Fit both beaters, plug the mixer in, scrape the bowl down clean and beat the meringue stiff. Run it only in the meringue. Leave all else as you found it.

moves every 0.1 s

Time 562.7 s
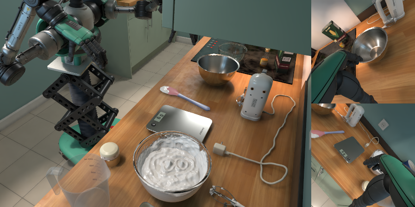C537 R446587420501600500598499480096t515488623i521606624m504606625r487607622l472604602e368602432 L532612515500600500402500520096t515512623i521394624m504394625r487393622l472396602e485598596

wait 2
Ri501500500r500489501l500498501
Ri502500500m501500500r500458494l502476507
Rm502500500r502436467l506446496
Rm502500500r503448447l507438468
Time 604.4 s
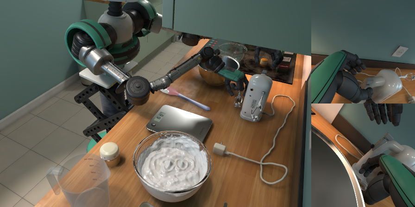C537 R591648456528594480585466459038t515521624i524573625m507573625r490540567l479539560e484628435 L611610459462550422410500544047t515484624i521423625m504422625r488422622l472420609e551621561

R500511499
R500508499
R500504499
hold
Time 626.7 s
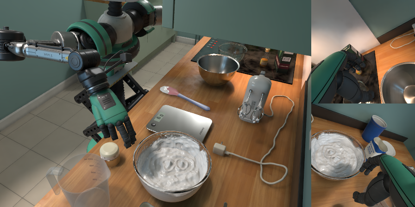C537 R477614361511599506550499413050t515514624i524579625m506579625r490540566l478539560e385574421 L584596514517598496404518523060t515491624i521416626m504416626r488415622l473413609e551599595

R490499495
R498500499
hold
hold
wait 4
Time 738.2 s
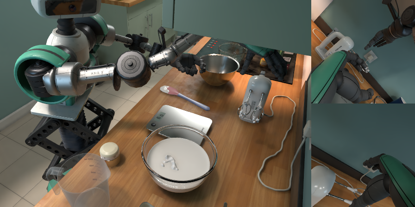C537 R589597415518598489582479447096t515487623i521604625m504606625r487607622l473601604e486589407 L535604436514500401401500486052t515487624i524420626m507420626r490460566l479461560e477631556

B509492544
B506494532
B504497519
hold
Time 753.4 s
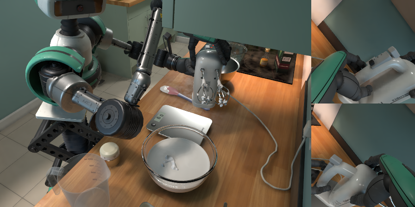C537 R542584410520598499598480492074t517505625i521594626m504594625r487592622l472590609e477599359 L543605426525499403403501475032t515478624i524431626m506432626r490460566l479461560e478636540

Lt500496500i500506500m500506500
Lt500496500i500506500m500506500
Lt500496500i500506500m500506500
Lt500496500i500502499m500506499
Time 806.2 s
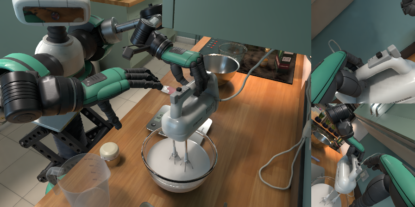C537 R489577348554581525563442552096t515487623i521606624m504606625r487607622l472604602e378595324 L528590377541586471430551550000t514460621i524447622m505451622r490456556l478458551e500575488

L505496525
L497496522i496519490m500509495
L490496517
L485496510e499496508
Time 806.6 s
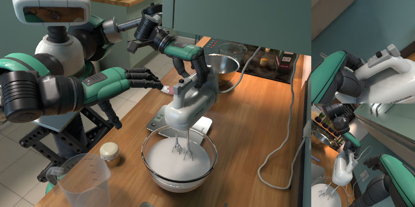C537 R489577348554581525563442552096t515487623i521606624m504606625r487607622l472604602e378595324 L529590386541586471430551550000t515460621i523448622m507451622r490456556l478458551e501576497

L480496501i496518490m498511492e498494500
L478496494e497493490
L477497486e497494485
L481497485m500509494e497496482
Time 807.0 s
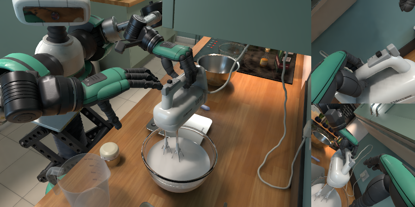C537 R489577348554581525563442552096t515487623i521606624m504606625r487607622l472604602e378595324 L520590384541586471430551550000t514460621i522447622m505452622r490456555l478458551e500574494

L489496491e498497491
Lt506466480m501508496e499498498
Lm503506497
hold
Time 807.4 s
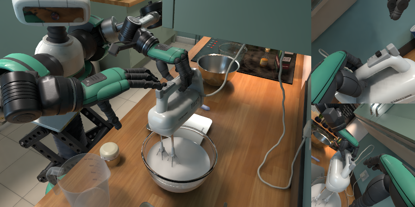C537 R489577348554581525563442552096t515487623i521606624m504606625r487607622l472604602e378595324 L518590381541586471430551550000t515460621i522448621m506451622r490456556l478458551e500573491

Lm499511493
hold
hold
L496496491501499499500t505466480m500508495
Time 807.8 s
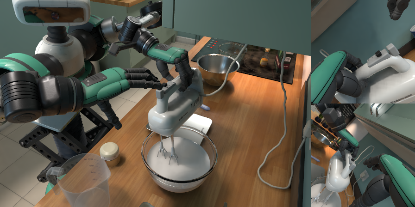C537 R489577348554581525563442552096t515487623i521606624m504606625r487607622l472604602e378595324 L518590381541586471430551550000t514460621i522447622m504452622r490456556l478458551e500573491

L493497482502499499500
L496497478501499499500
L503497482t505466481m503506497
L510496490
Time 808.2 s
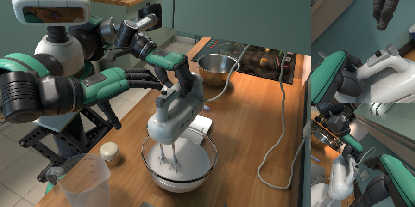C537 R489577347554581525563442552096t515487623i521606624m504606625r487607622l472604602e378595324 L518590373543586474430550550000t514460621i522448621m503451622r490456556l478458551e498573482

L515496498m502508496
L519496507m500510494e502500507
L520496514e504501514
L517495520e505502519
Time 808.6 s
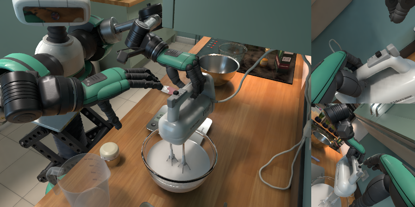C537 R489577348554581525563442552096t515487623i521606624m504606625r487607622l472604602e378595324 L526590374543586474430550550000t514460621i522448621m505451623r490456556l478458551e499574484

L513496524e505502522
L507496525e504501524
L501496523e503501522
L492496518e501499516
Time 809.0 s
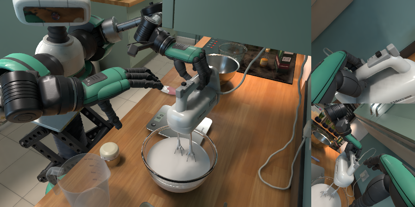C537 R489577348554581525563442552096t515487623i521606624m504606625r487607622l472604602e378595324 L530590384543586473430551550000t514460621i522448621m505451622r490456556l478458551e501575494

L486497512e500498511
L481496504e499497502
L478496497e498495495
L477497488e497495485
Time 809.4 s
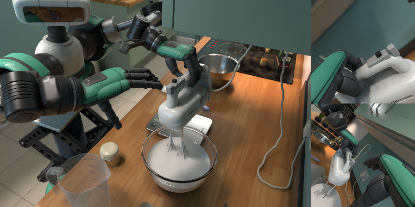C537 R489577348554581525563442552096t515487623i521606624m504606625r487607622l472604602e378595324 L524590386543586474430551550000t514460621i522448621m505451622r490456556l478458551e500574496

L479496482e496494481
L484497479e495495477
L489496477e494495476
L496497479
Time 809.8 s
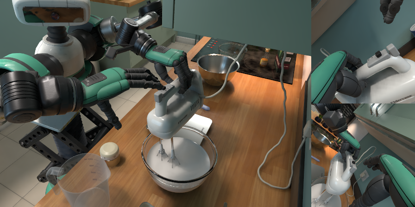C537 R489577348554581525563442552096t515487623i521606624m504606625r487607622l472604602e378595324 L517590377543586474430550550000t514460621i522448621m505451622r490456556l478458551e498572486

L503496484
L511496491
L516496498
L519496507
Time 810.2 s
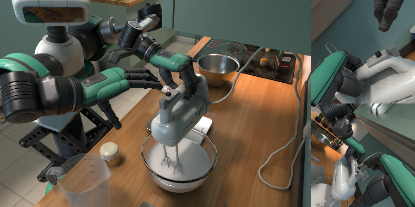C537 R489577348554581525563442552096t515487623i521606624m504606625r487607622l472604602e378595324 L521590372543586474430550550000t514460621i522448621m505451622r490456556l478458551e498573482

L519496513
L517496520
L513496524e505502524
L507496525e504501524
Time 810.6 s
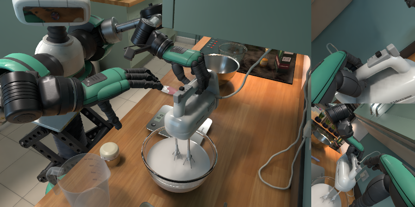C537 R489577348554581525563442552096t515487623i521606624m504606625r487607622l472604602e378595324 L529590379543586474430551550000t514460621i522448621m505451622r490456556l478458551e500575490

L501496523e502499522
L493496518e501499516
L486497512e500498511
L481495504e498494502
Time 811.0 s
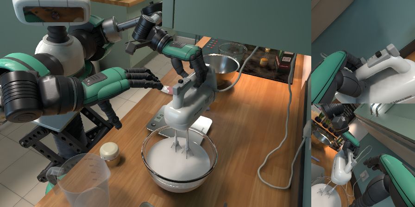C537 R489577348554581525563442552096t515487623i521606624m504606625r487607622l472604602e378595324 L528590387543586473430551550000t514460621i522448621m505451622r490456556l478458551e501575497

L478497497
L477497488
L479495482t504466481i497517491
L483496478
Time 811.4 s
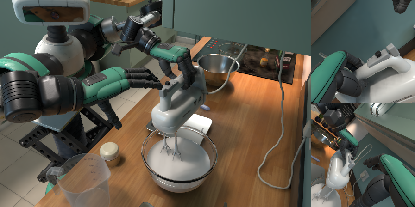C537 R489577348554581525563442552096t515487623i521606624m504606625r487607622l472604602e378595324 L519590382543586474430551550000t514460621i522448621m505451622r490456556l478458551e499573491

L489497477
L496496480
L504496484e496499485
L511496490e498500493
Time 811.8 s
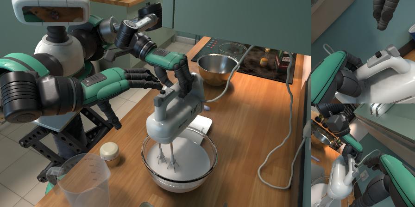C537 R489577348554581525563442552096t515487623i521606624m504606625r487607622l472604602e378595324 L518590373543586474430550550000t513460621i523448621m505451622r490456556l478458551e498572482

L515496497e500501498
L519496507e503502508
L519496514e505503516
L517496520e505502520
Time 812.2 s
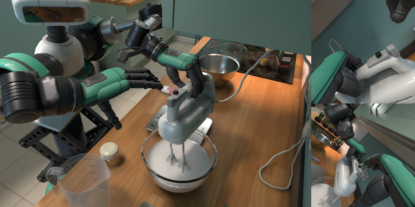C537 R489577348554581525563442552096t515487623i521606624m504606625r487607622l472604602e378595324 L526590374543586474430550550000t513460621i523448621m505451623r490456556l478458551e499574485

L513496524e505502524
L507497525e504501525
L500496523
L492496518
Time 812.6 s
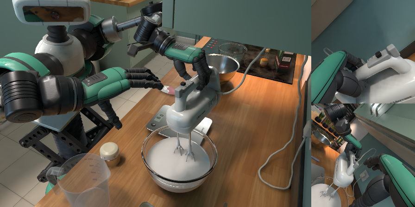C537 R489577348554581525563442552096t515487623i521606624m504606625r487607622l472604602e378595324 L530590384543586473430551550000t513460621i523448621m505451623r490456556l478458551e500574495

L486496512
L481496504
L479497496
L478496488
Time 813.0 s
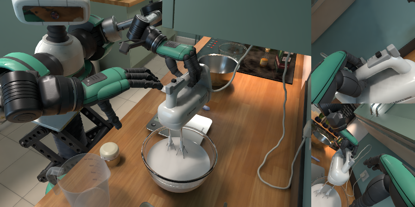C537 R489577348554581525563442552096t515487623i521606624m504606625r487607622l472604602e378595324 L524590386543586474430551550000t513460621i523448621m505451623r490456556l478458551e500574496

L478496482
L483496479
L489496477e494495477
L497496480e494495481
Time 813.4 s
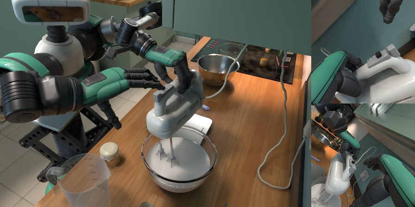C537 R489577348554581525563442552096t515487623i521606624m504606625r487607622l472604602e378595324 L517590377543586474430551550000t513460621i523448621m505451623r490456556l478458551e498572486

L504497484
L511496491
L515496497
L519496506
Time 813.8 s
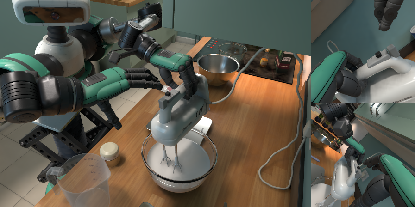C537 R489577348554580525563442552096t515487623i521606624m504606625r487607622l472604602e378595324 L521590372543586474430550550000t513460621i523448621m505451623r490456556l478458551e497573482

L520496514
L518496521
L513496524e505502523
L506497524e503499523
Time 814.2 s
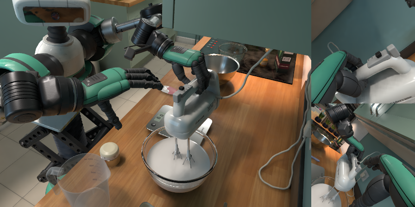C537 R489577348554581525563442552096t515487623i521606624m504606625r487607622l472604602e378595324 L529590379543586474430551550000t513460621i523448621m505451623r490456556l478458551e500575489

L500496523e502499521
L492496518e501499517
L486496513e500498511
L481496504e499497502
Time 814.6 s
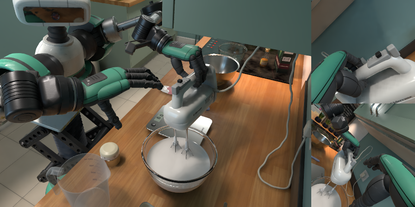C537 R489577348554581525563442552096t515487623i521606624m504606625r487607622l472604602e378595324 L528590387543586473430551550000t513460621i523448621m505451623r490456556l478458551e501574497

L478496496e498495495
L477497488i497516492m500511493e497495485
R499499500 L479496482e496494481
L484497479e495495477
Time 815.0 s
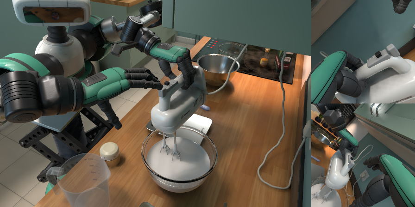C537 R489577348554581525563442552096t515487623i521606624m504606625r487607622l472604602e378595324 L519590382543586474430551550000t513460621i521448621m506452622r490456556l478458551e499572492

L489496477i498517491e494495476
L496497479
L503495484
L511497491
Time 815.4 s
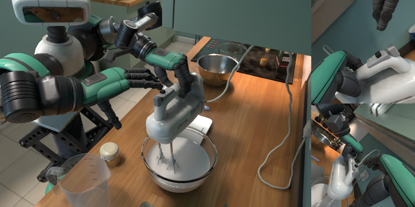C537 R489577348554581525563442552096t515487623i521606624m504606625r487607622l472604602e378595324 L517590373543586474430550550000t513460621i522448621m506452622r490456556l478458551e497572482

L516496498
L519496507
L518496512
L511496510
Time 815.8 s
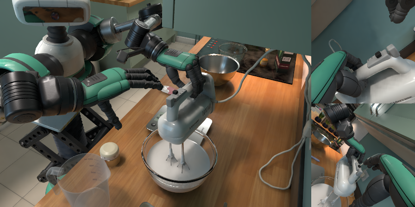C537 R489577348554581525563442552096t515487623i521606624m504606625r487607622l472604602e378595324 L526590374543586474430550550000t513460621i522448621m506452622r490456556l478458551e499574484

hold
hold
hold
hold
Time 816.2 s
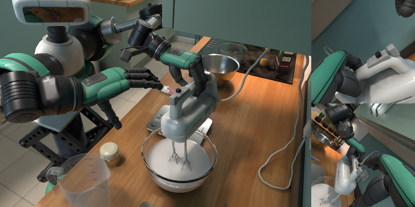C537 R489577348554581525563442552096t515487623i521606624m504606625r487607622l472604602e378595324 L527590375543586474430551550000t513460621i522448621m506452622r490456556l478458551e499574485

hold
hold
hold
Lt506466480i497516492m498512492
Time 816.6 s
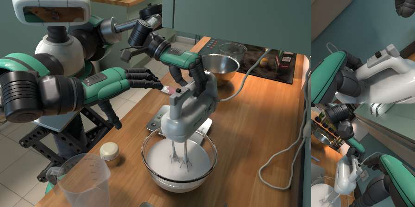C537 R489577348554581525563442552096t515487623i521606624m504606625r487607622l472604602e378595324 L527590375543586474430551550000t513460621i522448621m506452622r490456556l478458551e499574485

L502496506
L508496516499499500500
L509496523499498500500i496514493e503499520
L505497525e502497523
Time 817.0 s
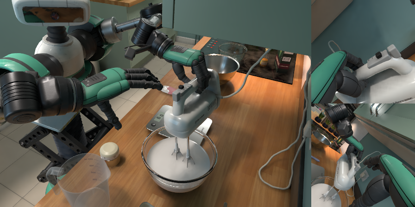C537 R489577348554581525563442552096t515487623i521606624m504606625r487607622l472604602e378595324 L530590380544586474429551549000t514460621i524449621m507452622r490456556l478458551e500574490

L496496521
L489496516i495512495
L483496508
L480496500
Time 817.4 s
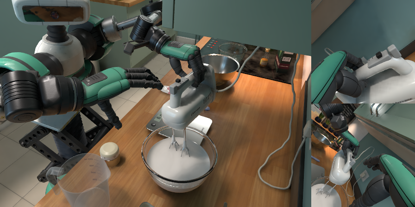C537 R489577348554581525563442552096t515487623i521606624m504606625r487607622l472604602e378595324 L527590387544586474429551549000t514460621i523447622m507451622r490456556l478458551e500574497

L477496491i496516491
L477497485
L481496480
L486496477e494495476
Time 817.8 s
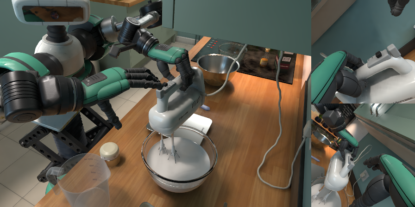C537 R489577348554581525563442552096t515487623i521606624m504606625r487607622l472604602e378595324 L518590381544586474429551549000t514460621i523448621m507452622r490456556l478458551e499572489

L493496478e494496478
L500497481e495498482
L508496487
L513496495
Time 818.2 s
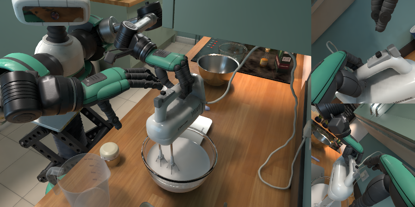C537 R489577348554581525563442552096t515487623i521606624m504606625r487607622l472604602e378595324 L518590372544586475429551549000t514460621i523448621m507452622r490456556l478458551e497571481

L517496503t506466480i496514493
L520496510
L519497517
L516496522i494510496
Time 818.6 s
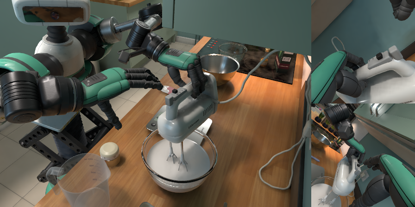C537 R489577348554581525563442552096t515487623i521606624m504606625r487607622l472604602e378595324 L527590375544586474429551549000t514460621i527450621m507451622r490456556l478458551e499574485

L510496524e504500524
L503496525e503499525
L496496521i495516492e502500519
L489495516e500497515
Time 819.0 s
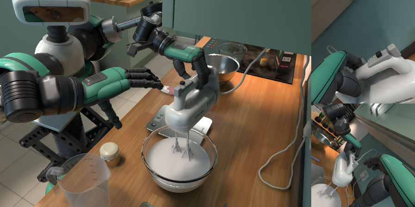C537 R489577348554581525563442552096t515487623i521606624m504606625r487607622l472604602e378595324 L530590385544586474429551549000t515460621i524447622m507451622r490456556l478458551e500574495

L484497508
L480496500
L477497491
L477496485
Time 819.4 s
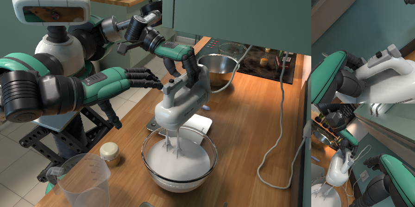C537 R489577348554581525563442552096t515487623i521606624m504606625r487607622l472604602e378595324 L522590385544586474429551549000t515460621i525448622m507451622r490456556l478458551e500573494

L481496480
L486497478
L493497478e494496478
L500496481e495498482
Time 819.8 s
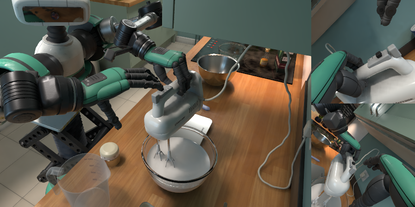C537 R489577348554581525563442552096t515487623i521606624m504606625r487607622l472604602e378595324 L517590376544586475429551549000t515460621i525448622m507451622r490456556l478458551e498572484

L507496487e497500488
L513496494e500503495
L518496502e502502505
L520496510e504503510
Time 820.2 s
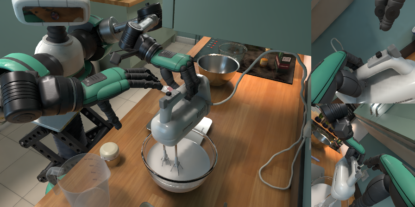C537 R489577348554581525563442552096t515487623i521606624m504606625r487607622l472604602e378595324 L522590372544586475429551549000t515460621i525448622m507451622r490456556l478458551e497572482

L519496518e506504518
L515496523e506503523
L509496524e504500523
L503497524e503500523
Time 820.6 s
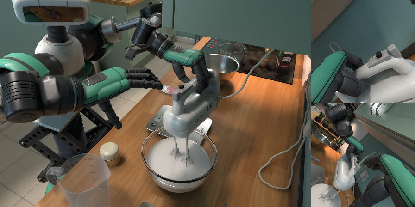C537 R489577348554581525563442552096t515487623i521606624m504606625r487607622l472604602e378595324 L530590380544586474429551549000t515460621i525448622m507451622r490456556l478458551e500574490

L497496521
L490495516
L483496508t507466481
L479496500
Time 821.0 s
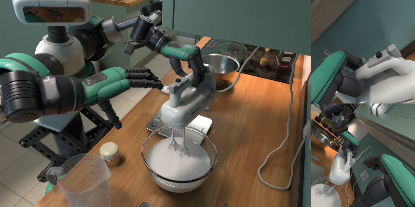C537 R489577348554581525563442552096t515487623i521606624m504606625r487607622l472604602e378595324 L527590387544586474429551549000t515460621i525448622m507451622r490456556l478458551e500574497

L477496492
L478497485
L481497480e495494478
L486497477e494494476
